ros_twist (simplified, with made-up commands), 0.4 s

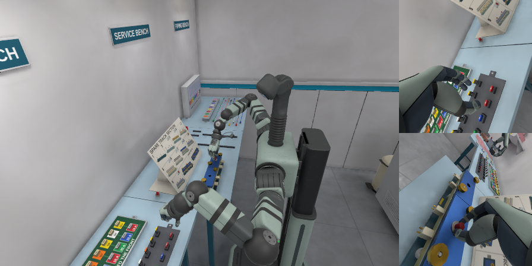R 367 -155 84, 1 1 -100, 26 97 1, 5, tips 13 27 104, 13 50 105, 5 38 53, -8 36 47. L 427 375 152, 0 -1 -100, -90 43 0, 32, tips 13 -17 104, 20 -62 105, 5 -62 105, -8 -34 55. Base. Camera 144 886 842, 25 -84 -48, -97 -25 -6

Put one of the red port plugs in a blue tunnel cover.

right_twist: {linear: {x: -0.002, y: 0.001, z: 0.003}, angular: {x: 0.00, y: 0.00, z: 0.00}}
right_gripper: {position: 0.008}
right_thumb: {thumb_x: -0.004, thumb_y: -0.040, thumb_z: 0.010}
right_index: {index_x: -0.006, index_y: 0.036, index_z: 0.011}
right_middle: {middle_x: 0.000, middle_y: 0.000, middle_z: 0.000}
right_ring: {ring_x: 0.000, ring_y: 0.000, ring_z: 0.000}
left_twist: {linear: {x: 0.000, y: 0.000, z: 0.000}, angular: {x: 0.00, y: 0.00, z: 0.00}}
left_gripper: {position: 0.032}
left_thumb: {thumb_x: 0.000, thumb_y: 0.000, thumb_z: 0.000}
left_index: {index_x: 0.000, index_y: 0.000, index_z: 0.000}
left_middle: {middle_x: 0.000, middle_y: 0.000, middle_z: 0.000}
left_ring: {ring_x: 0.000, ring_y: 0.000, ring_z: 0.000}
cmd_vel: {linear: {x: 0.000, y: 0.000}, angular: {z: 0.000}}
